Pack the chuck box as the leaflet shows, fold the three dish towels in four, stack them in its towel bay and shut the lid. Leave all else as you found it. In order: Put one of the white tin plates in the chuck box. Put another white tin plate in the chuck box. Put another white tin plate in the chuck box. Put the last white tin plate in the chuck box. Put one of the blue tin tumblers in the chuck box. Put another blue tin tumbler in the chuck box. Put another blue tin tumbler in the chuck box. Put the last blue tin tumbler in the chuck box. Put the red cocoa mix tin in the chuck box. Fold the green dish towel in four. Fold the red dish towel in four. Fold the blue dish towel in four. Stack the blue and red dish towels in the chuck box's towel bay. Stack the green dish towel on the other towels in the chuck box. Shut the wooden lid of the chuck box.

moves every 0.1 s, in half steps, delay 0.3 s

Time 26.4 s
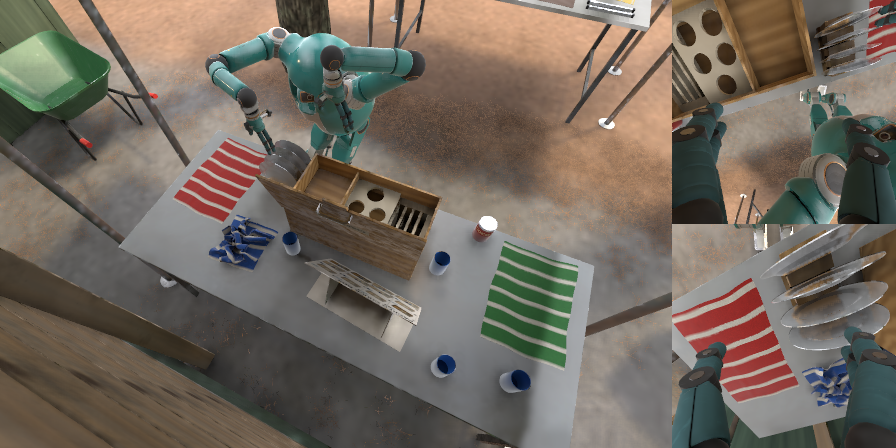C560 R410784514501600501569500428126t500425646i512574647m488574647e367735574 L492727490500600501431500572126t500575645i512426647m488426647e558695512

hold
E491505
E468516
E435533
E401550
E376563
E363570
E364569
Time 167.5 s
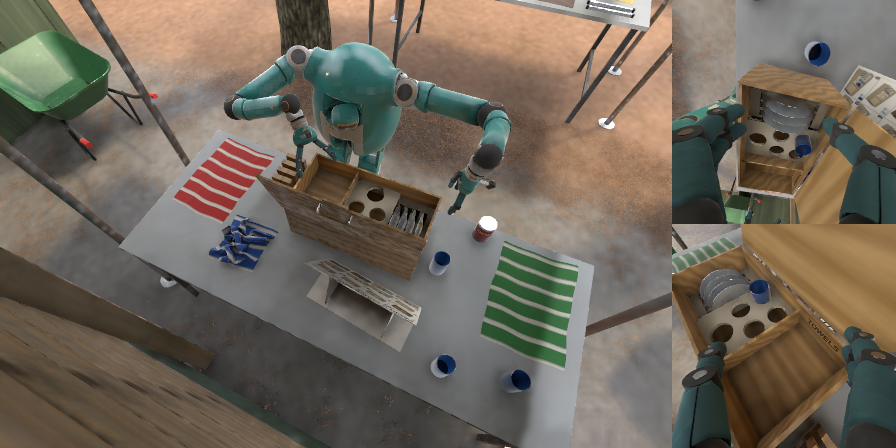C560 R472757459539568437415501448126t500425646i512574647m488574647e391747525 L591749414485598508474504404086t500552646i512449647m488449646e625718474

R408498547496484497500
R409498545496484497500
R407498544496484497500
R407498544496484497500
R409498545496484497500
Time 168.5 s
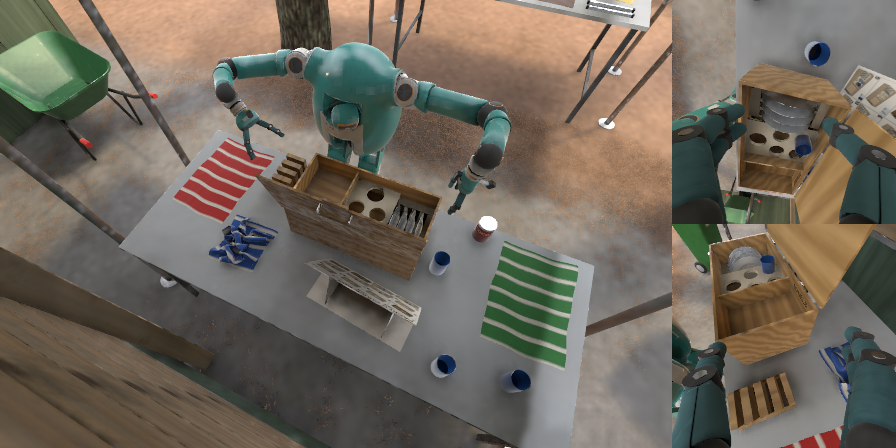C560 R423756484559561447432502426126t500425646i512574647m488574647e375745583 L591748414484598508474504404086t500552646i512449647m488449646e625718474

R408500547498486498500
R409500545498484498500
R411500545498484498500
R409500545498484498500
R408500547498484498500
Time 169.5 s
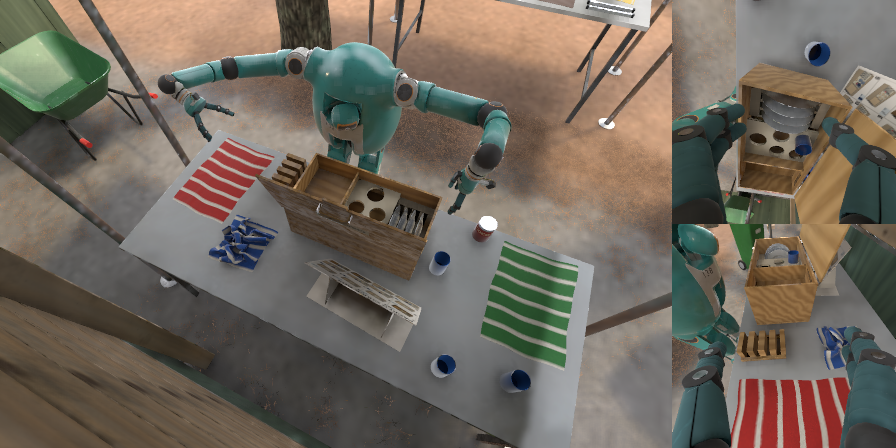C560 R373754510576552461455499411126t500425646i512574647m488574647e375747587 L591748414485598508474504404086t500552646i512449647m488449646e625718474

hold
hold
B500501500
B500504500
B500507500
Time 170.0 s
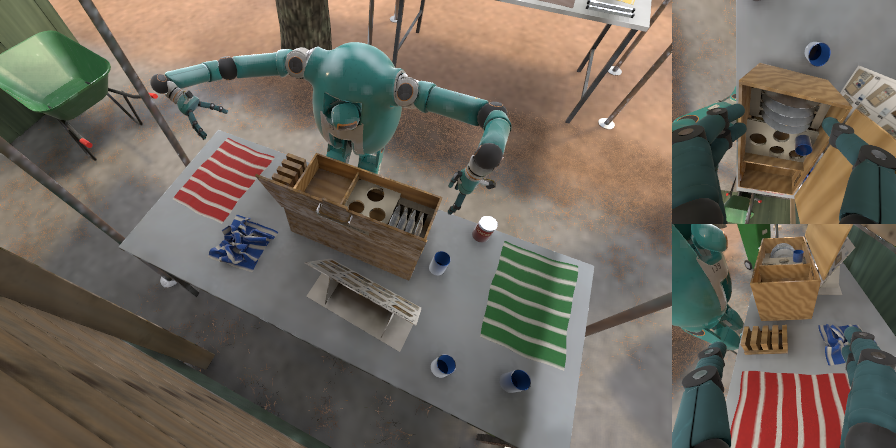C560 R369754512577552464458500409126t500425646i512574647m488574647e375744583 L591749414485598508474504404086t500552646i512449647m488449646e625718474

B500510500
B500513500
B500516500
B501518500
B501521500
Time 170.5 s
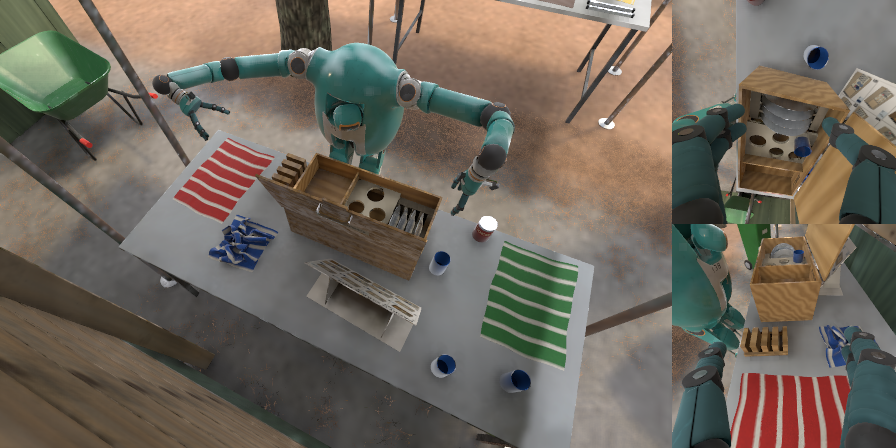C560 R372754510577552464458500409126t500425646i512574647m488574647e377744582 L594748413485599508474504404086t500552646i512449647m488449646e628718473

B500523500
B500526500
B500528500
B501530500
B501531500
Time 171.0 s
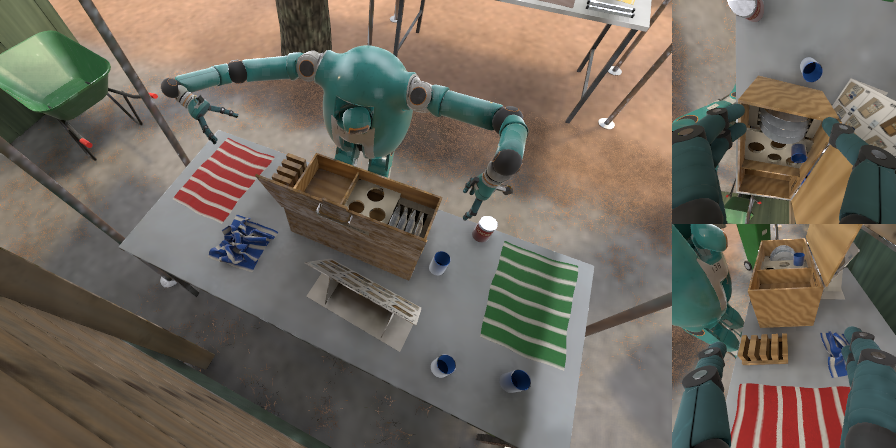C560 R382754505577552464458500409126t500425646i512574647m488574647e386744578 L603749408485599508474504404086t500552646i512449647m488449646e637718468

B501533500
B500535500
B500537500
B500538501
B501538501
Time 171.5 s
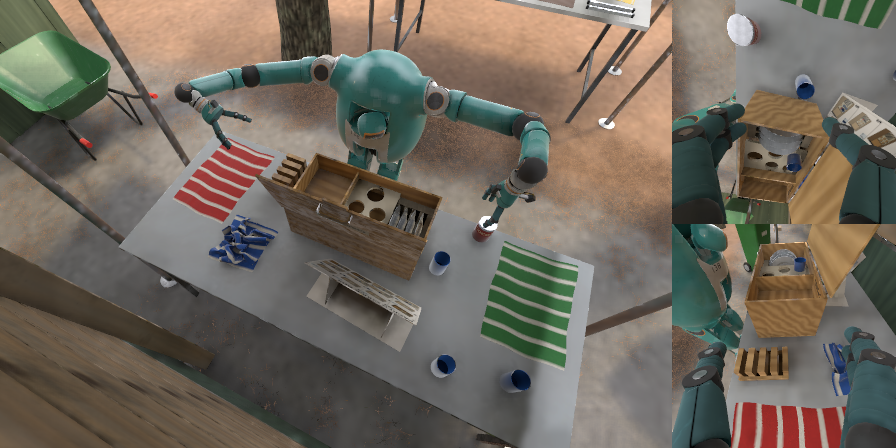C560 R397754498577552464458500409126t500425646i512574647m488574647e401744570 L619748400485599508474504404086t500552646i512449647m488449646e652718461

B501539500
B501539500
B501540500
B501540500
B500540500
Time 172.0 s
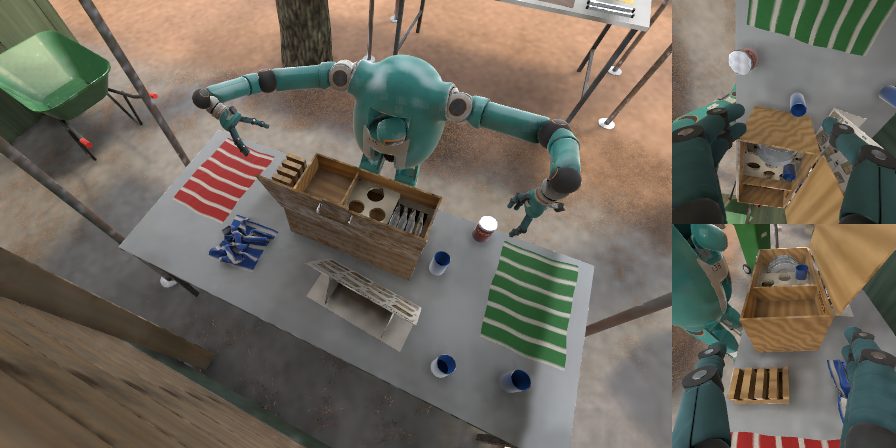C560 R416754489577552464458500409126t500425646i512574647m488574647e420744561 L638749391485598508474504404086t500552646i512449647m488449646e670718452

B500539500
B501539500
B501538500
B501537500
B500536500
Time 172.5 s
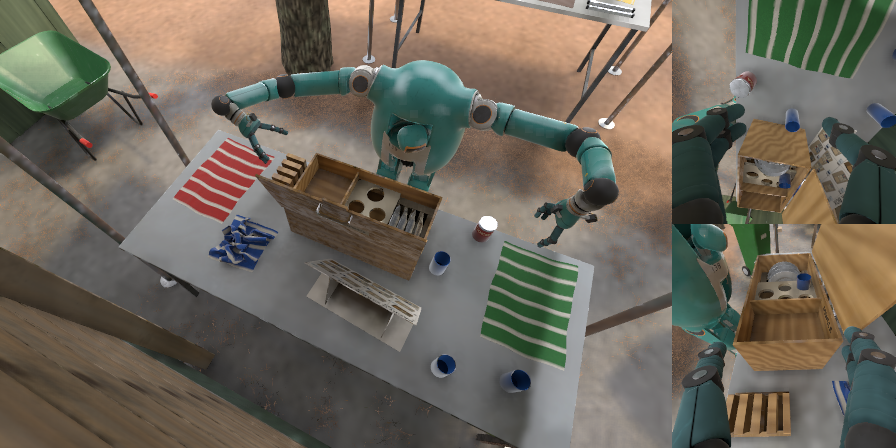C560 R436754479577552464458500409126t500425646i512574647m488574647e439744552 L657749382485598508474504404086t500552646i512449647m488449646e690718443

B500534500
B500532500
B501531500
B501529500
B501527500
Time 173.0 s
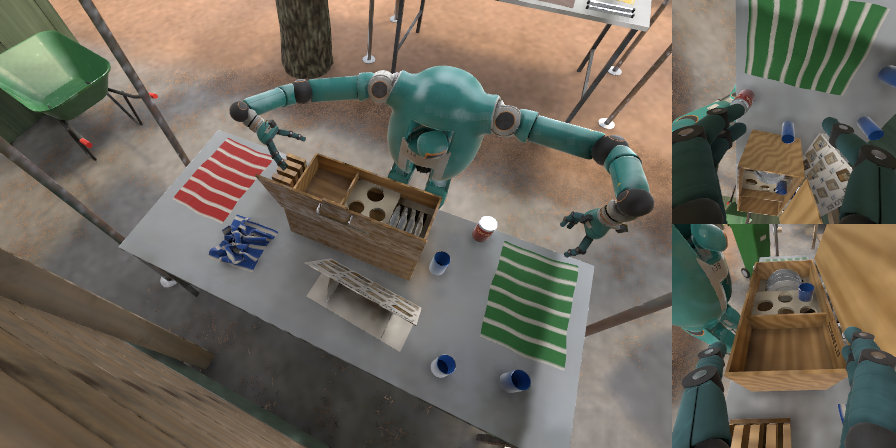C560 R453754471577552464458500409126t500425646i512574647m488574647e457744543 L675749374485598508474504404086t500552646i512449647m488449646e708718434

B500525500
B500523501
B500520501
B500517500
B500514499
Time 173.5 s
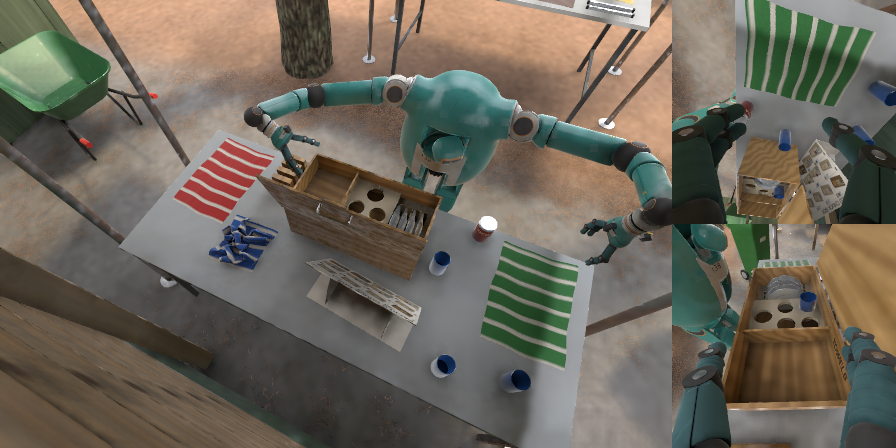C560 R466754464577552464458500409126t500425646i512574647m488574647e471744536 L688749367485598508474504404086t500552646i512449647m488449646e722718428

B501511500
B501509500
B500506500
hold
hold
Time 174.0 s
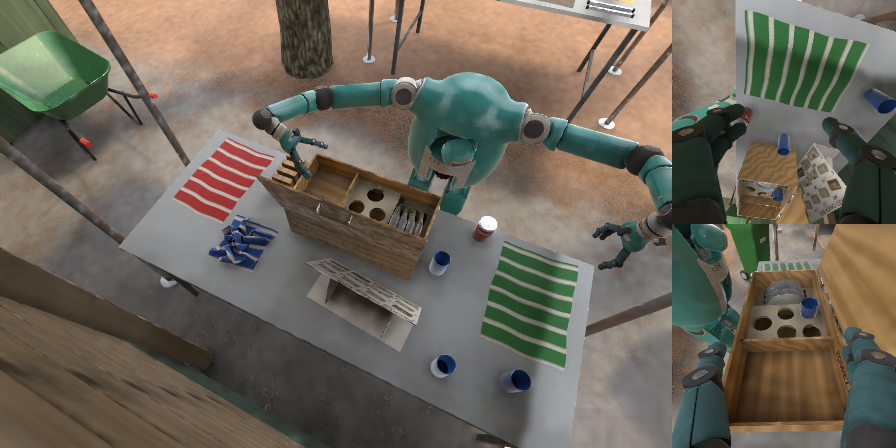C560 R474754461577552464458500409126t500425646i512574647m488574647e479744532 L696748364485598508474504404086t500552646i512449647m488449646e730718424

hold
hold
hold
hold
hold
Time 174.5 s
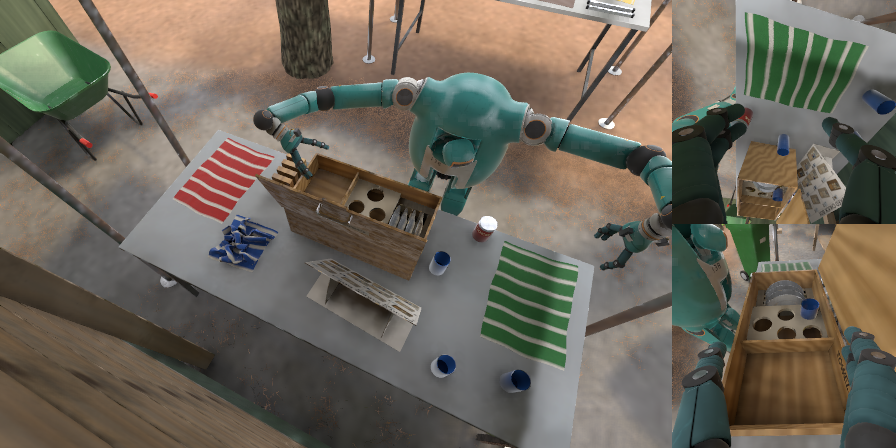C560 R474754460577552464458500409126t500425646i512574647m488574647e480744532 L696748363485599508474504404086t500552646i512449647m488449646e731718423

hold
E497500
E481500
E453500
E419500
E389500
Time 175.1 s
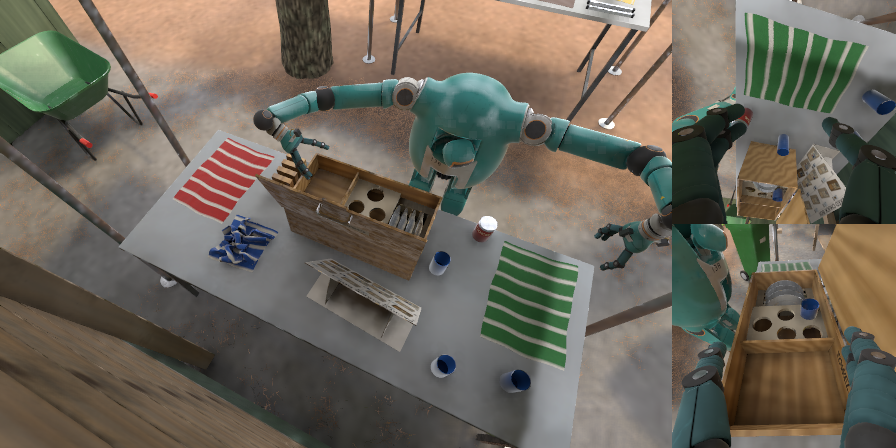C560 R475754460577552464458500409126t500425646i512574647m488574647e480744532 L696748363485598508474504404086t500552646i512449647m488449646e731718423

E368500
E360500
E365500
E383500
E413500
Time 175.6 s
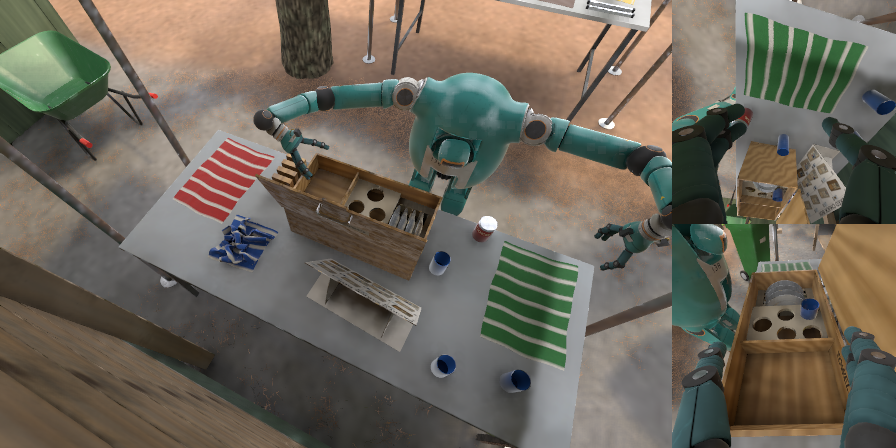C560 R475754460577552464458500409126t500425646i512574647m488574647e480744532 L696748363485598508474504404086t500552646i512449647m488449646e731718423

E449500
hold
hold
hold
hold
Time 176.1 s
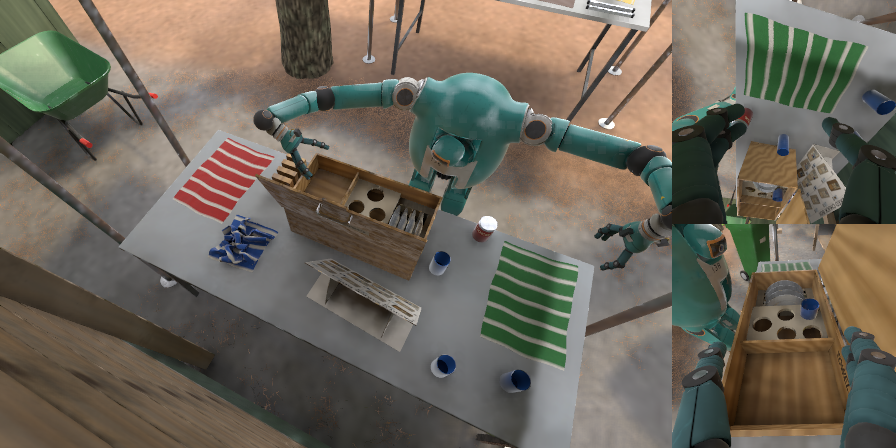C560 R475754460577552464458500409126t500425646i512574647m488574647e480744532 L696748363485598508474504404086t500552646i512449647m488449646e731718423

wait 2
L476504503496514502500t500498500m500501500
L454512505492530501500t500495500i500503500m500504500
L442516506489536501500t500498500i500502500m500502500
L444516505490536502500t500497500i500503500m500503500
L445516506490534502500t500501500i500501500m500499500
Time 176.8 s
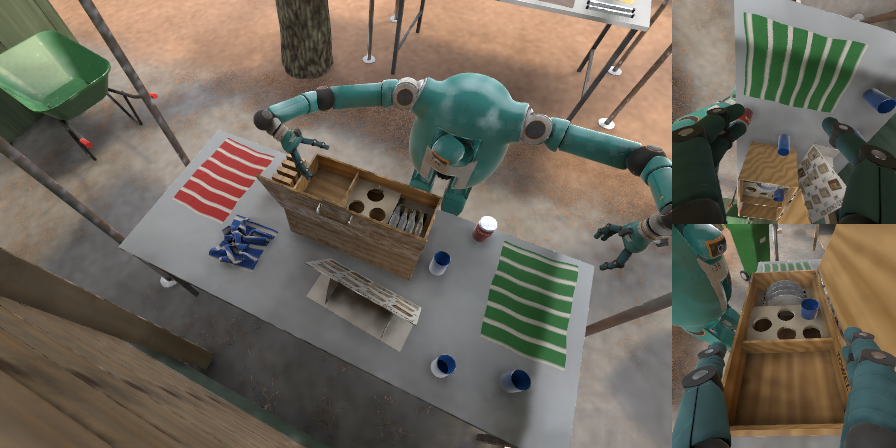C560 R475754460577552464458500409126t500425646i512574647m488574647e480744532 L695749363484599507470503405085t500552646i512449647m488449646e731718423

L445518506490534502500
L445516506490536502500m500499500
L444516505490536502500
L444518505490534502500
L445518506490534502500
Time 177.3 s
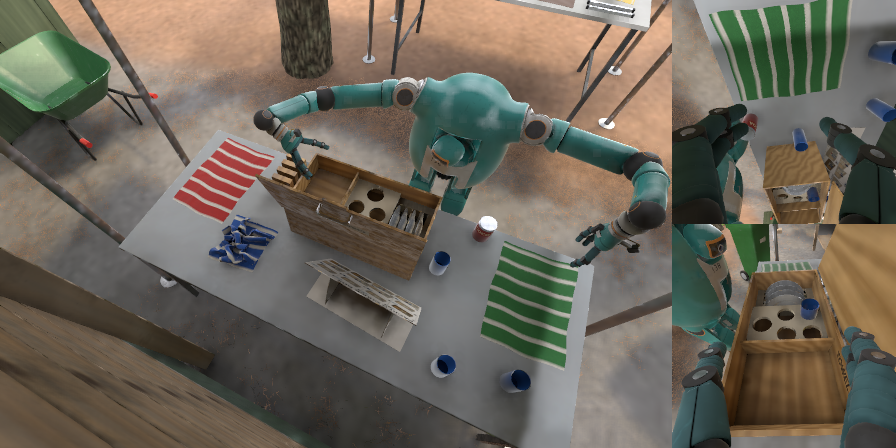C560 R475754460577552464458500409126t500425646i512574647m488574647e480744532 L680753365485599503441494420080t500549646i512451647m488451646e729722420

L445516506490536502500
L445516506490536502500
L445518506490534502500
L445518506490534502500
L445518506490534502500
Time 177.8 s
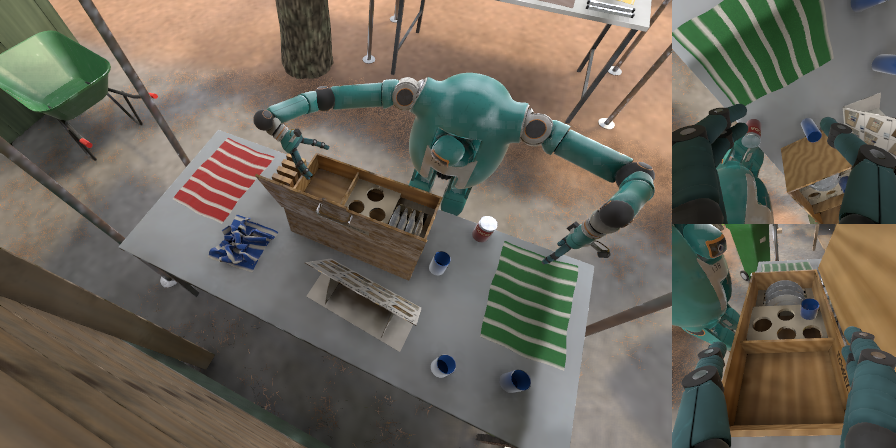C560 R475754460577552464458500409126t500425646i512574647m488574647e480744532 L664758366484599499418486445081t500550646i512451647m488451646e725728414

L445518506490534502500
L445520509490534502500
L448522511490536502500
L452528514489536501500
L452532517489534501500
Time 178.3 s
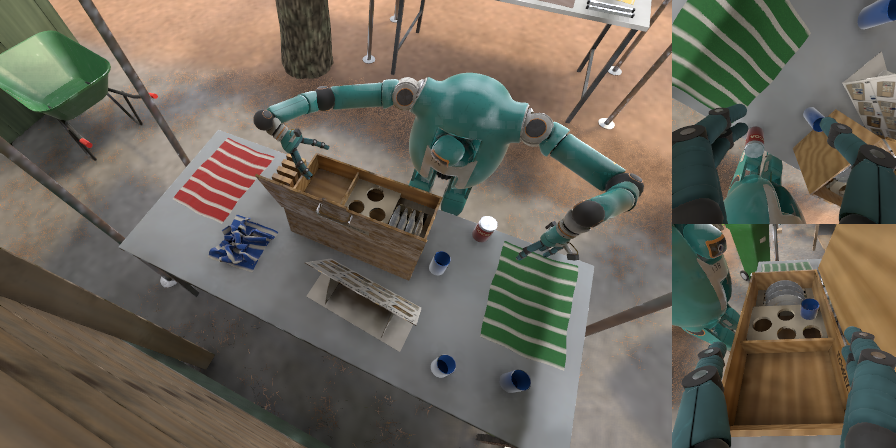C560 R475754460577552464458500409126t500425646i512574647m488574647e480744532 L649763368482598496405481475081t500550646i512451647m488451646e718734409

L454534521489534501500
L454536524489534501500
L455540525490534499500
L455540525487534500500
L457540526487534500500
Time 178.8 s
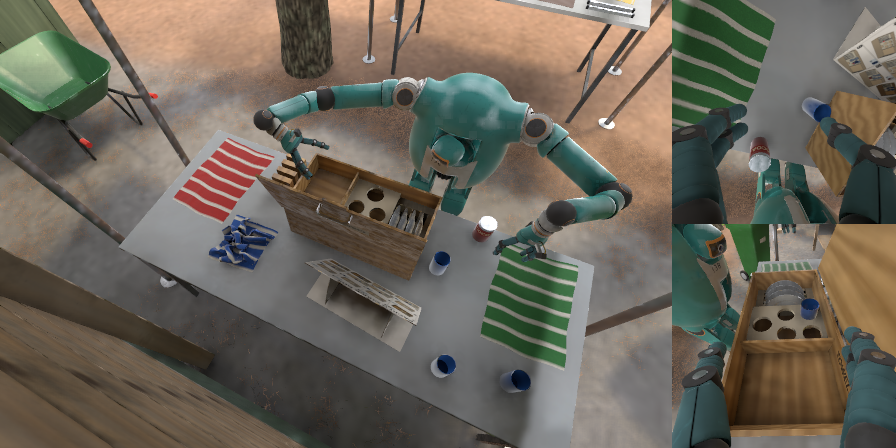C560 R475754460577552464458500409126t500425646i512574647m488574647e480744532 L636771371479597492403480510081t500550646i512451647m488451646e712740405

L457538526489534501500
L457538524489534501500
L457540524487534500500
L455540525487534500500
L455538525488534498500
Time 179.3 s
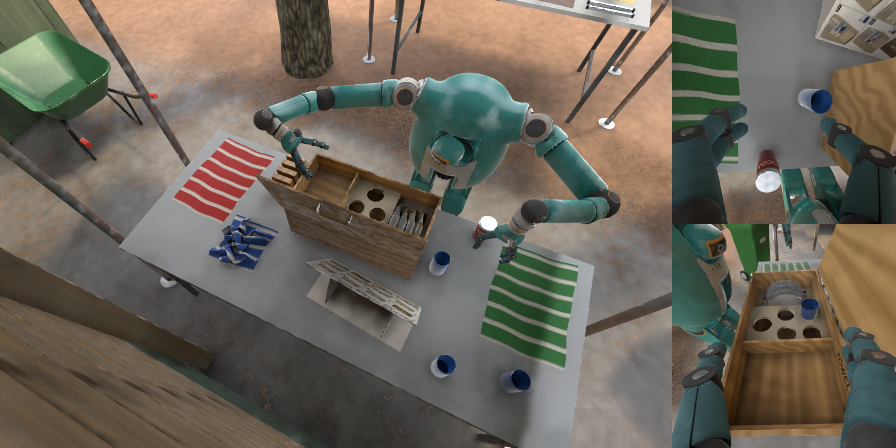C560 R475754460577552464458500409126t500425646i512574647m488574647e480744532 L624781378477597489411483542081t500550646i512451647m488451646e707747403

L455538525488534498500
L455538525489534501500
L457540524489534501500
L457540524489534501500
L455538525487534500500
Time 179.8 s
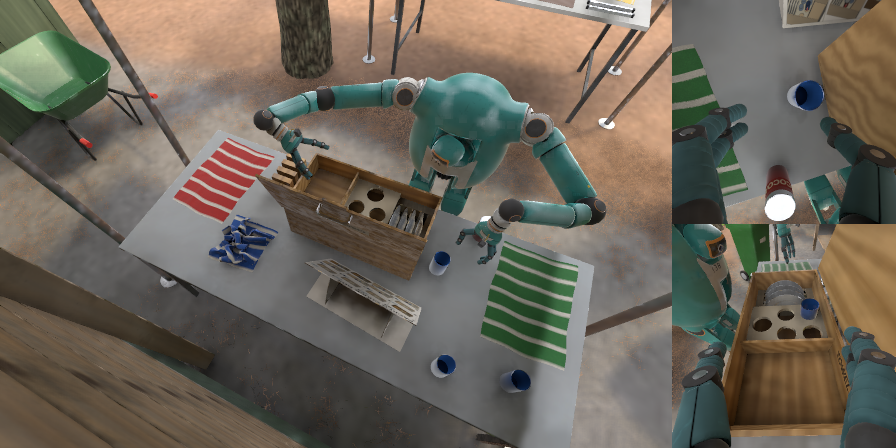C560 R475754460577552464458500409126t500425646i512574647m488574647e480744532 L612792385474596486429491570081t500550646i512451647m488451646e700754401

L459536523487532500500
L476522513493520499500
L492508506
hold
hold
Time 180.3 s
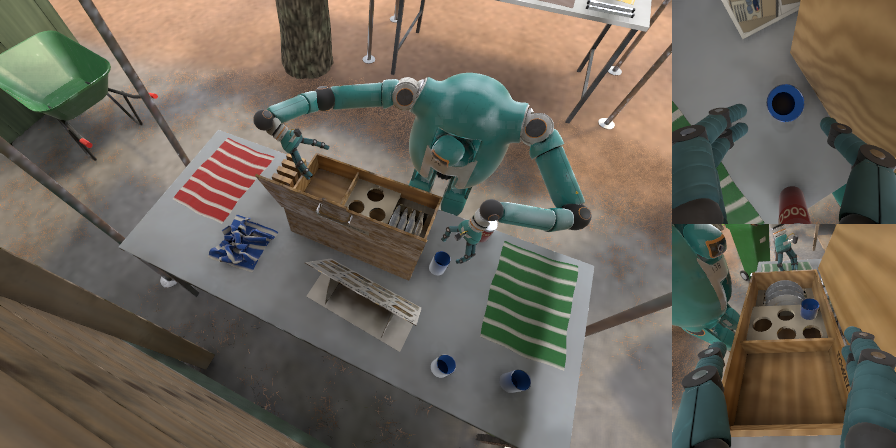C560 R475754460577552464458500409126t500425646i512574647m488574647e480744532 L600803391470594485455500589081t500550646i512451647m488451646e692761400

hold
hold
L500498500
hold
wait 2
L500514497
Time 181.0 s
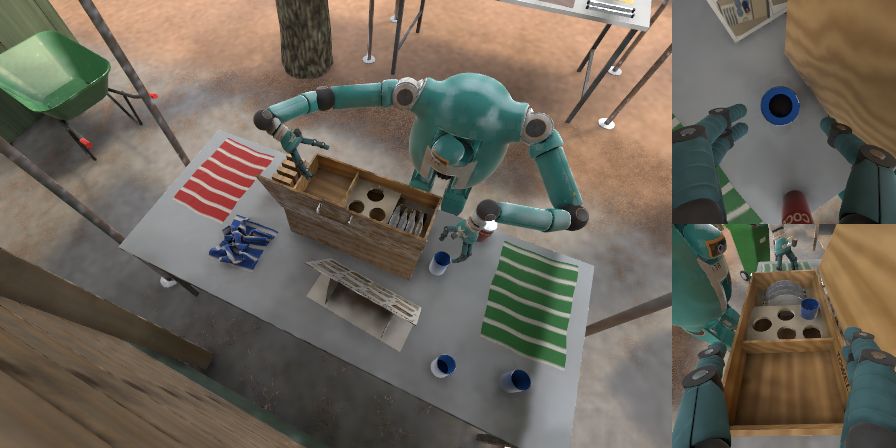C560 R475754460577552464458500409126t500425646i512574647m488574647e480744532 L599804392469594485457500590081t500550646i512451647m488451646e691761400

L500528494
L500534494
L498532493500502503500
L497534495
L497534495500500500500
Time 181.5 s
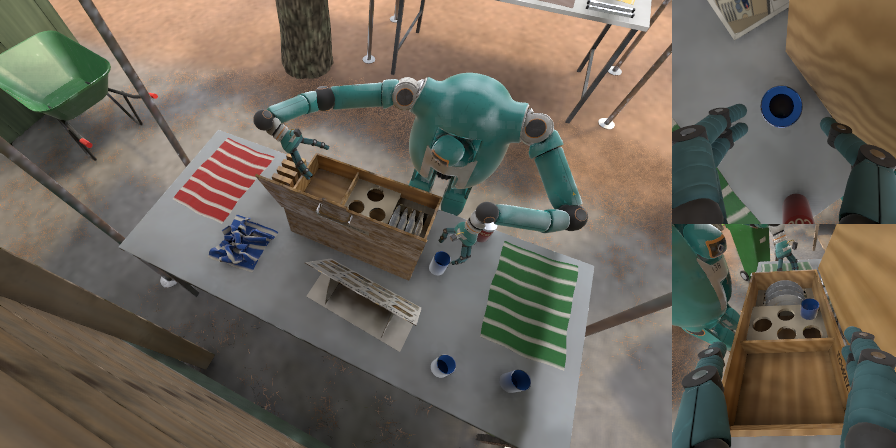C560 R475754460577552464458500409126t500425646i512574647m488574647e480744532 L599807391469594485457500590081t500550646i512451647m488451646e691763400

L494532495
L492532494
L491532495
L493530496
L494518498
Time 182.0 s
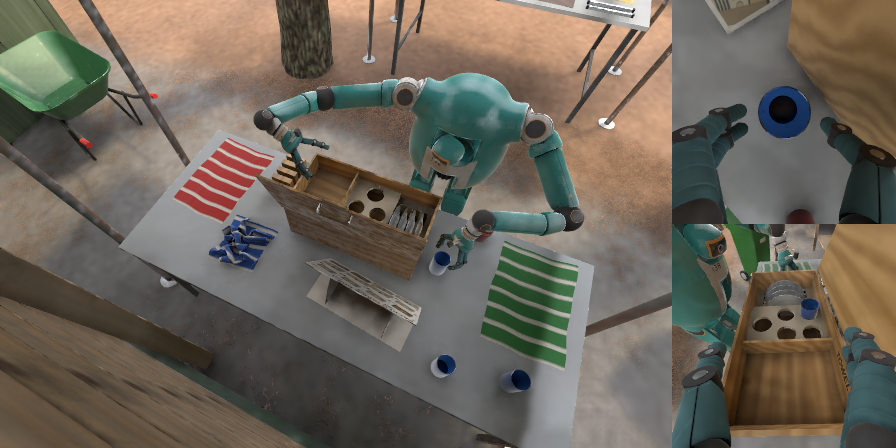C560 R475754460577552464458500409126t500425646i512574647m488574647e480744532 L597816389469594486458500591081t500550646i512451647m488451646e691767402

hold
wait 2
Lt500495500i500505500m500506500
hold
Li500505500
Li500505500m500505500
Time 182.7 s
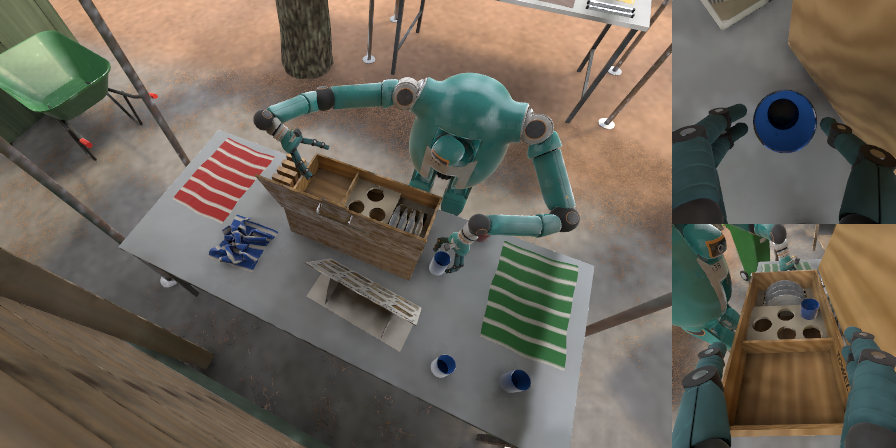C560 R475754460577552464458500409126t500425646i512574647m488574647e480744532 L596821389469594486458500591081t500550646i512451647m488451646e689769403

Lt500498500i500505500m500505500
Li500505500m500505500
Lt500496500i500505500m500505500
Lt500495500i500505500m500505500
Lt500495500i500505500m500505500
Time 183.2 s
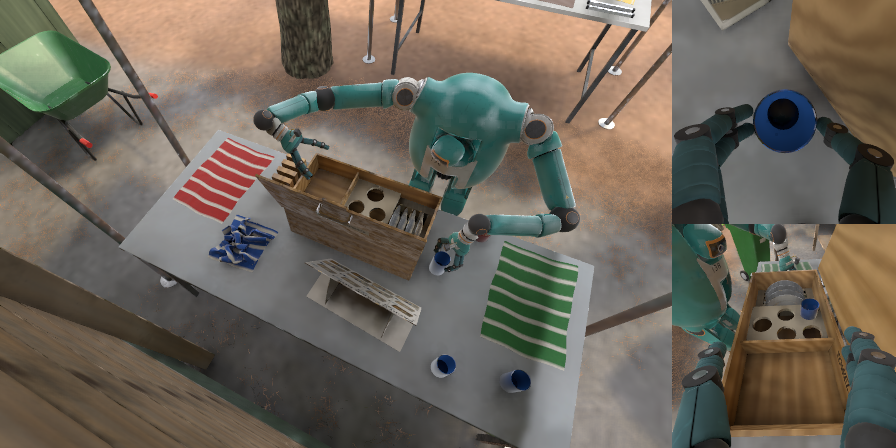C560 R475754460577552464458500409126t500425646i512574647m488574647e480744532 L596821389469594486458500591068t500545646i512459647m488459646e689769403

Lt500495500i500505500m500505500
Lt500500499i500501500m500505500
Lt500499500m500501500
Lt500492499i500506499m500504499
Lt500484498i500511498m500509499
Lt500480496i500514497m500513497
hold
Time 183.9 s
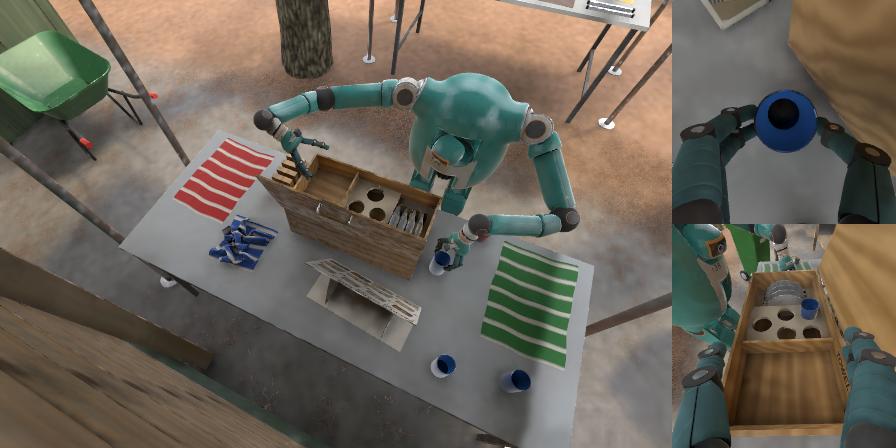C560 R475754460577552464458500409126t500425646i512574647m488574647e480744532 L596821389469594486458500591058t500540645i512464647m488466646e689769403

Lt500481496i500516497m500515497
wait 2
L500486500
L500470500e498494496
L500458500
L500452500
L500434497
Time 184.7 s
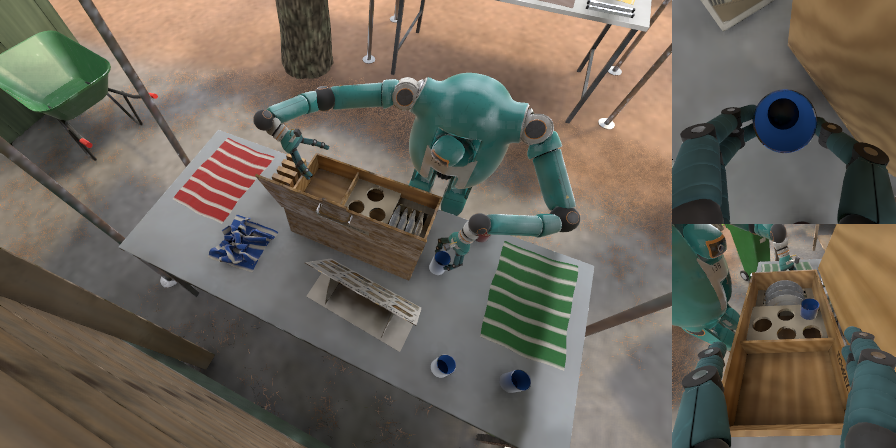C560 R475754460577552464458500409126t500425646i512574647m488574647e480744532 L596819389469594486458500591055t500538645i512465646m488466646e689769403

L501424498
L500414500
L500412500
L498410499
L497410500
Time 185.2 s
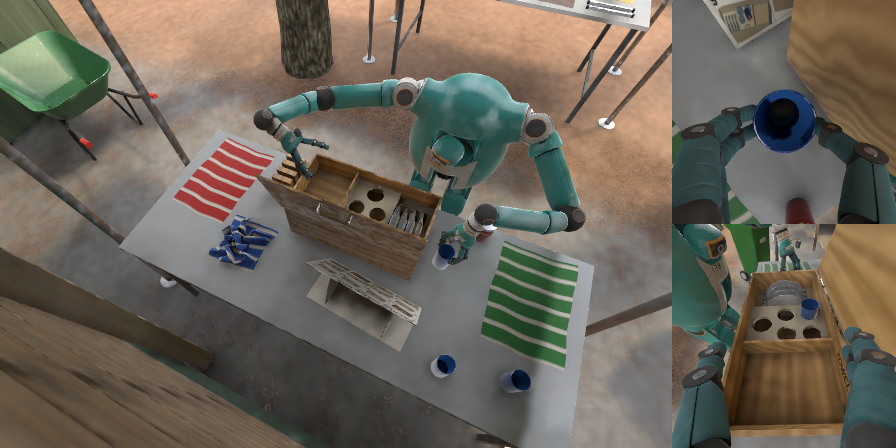C560 R475754460577552464458500409126t500425646i512574647m488574647e480744532 L596803389468594486458500591055t500538645i512465646m488466646e689763399

L500412500
L500412500
L498410499
L493414502
L470430511
